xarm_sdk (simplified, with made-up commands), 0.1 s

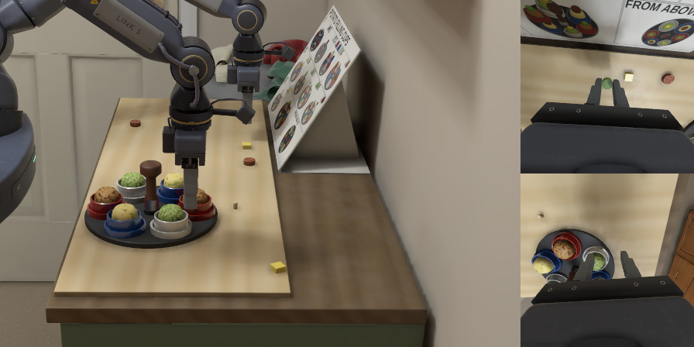R 500 -260 105, 0 0 -100, -1 -100 0, 49. L 611 242 66, 0 0 -100, -1 -100 0, 20. Base. Camera 532 -1518 682, 6 92 -39, 100 -5 3
right.set_servo_cartesian([500.2, -260.1, 105.5, 180.0, 0.2, -0.6])
right.set_gripper_position(377)
left.set_servo_cartesian([610.7, 242.2, 66.2, 179.9, 0.0, -0.4])
left.set_gripper_position(153)
base.move(0.0, 0.0, 0.0)

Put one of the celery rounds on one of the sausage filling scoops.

right.set_servo_cartesian([538.6, -296.1, 111.6, 179.9, 0.0, -0.6])
left.set_servo_cartesian([596.7, 189.3, 78.3, 179.9, 0.2, -0.4])
left.set_gripper_position(150)
